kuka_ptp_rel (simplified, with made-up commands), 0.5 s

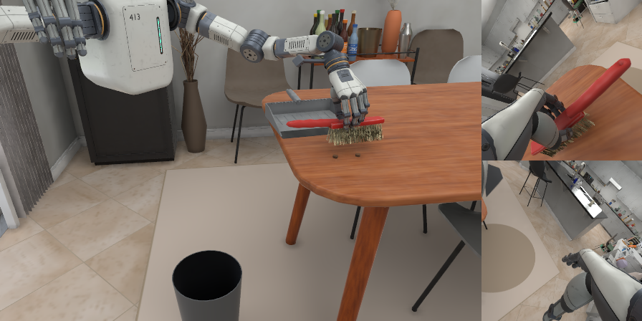R joints 97 80 -54 105 -102 102 -145, 402 -378 1102, -1 0 -100, 96 -27 -1, 96, tips 15 -12 123, 21 106 124, 4 106 125, -13 107 122, -28 104 102. L joints 62 21 -28 44 56 -64 -43, 649 210 844, 13 6 -99, -76 65 -6, 30, tips 17 -25 124, 22 -70 126, 4 -69 125, -12 -68 122, -27 -66 109. Torso joints 506. Camera 1024 -675 1190, -58 68 -44, 77 64 -2

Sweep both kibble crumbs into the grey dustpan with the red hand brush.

R: PTP_REL {A1 0.07, A2 -0.16, A3 0.02, A4 -0.14, A5 -0.10, A6 0.10, A7 -0.04}
L: PTP_REL {A1 2.44, A2 -10.29, A3 -1.24, A4 -8.59, A5 -8.28, A6 15.25, A7 11.70}
L: GRIP(15.2)
L: SET_thumb({thumb_x -1.5, thumb_y -0.3, thumb_z -0.2})
L: SET_ring({ring_x -0.5, ring_y -1.8, ring_z -0.6})
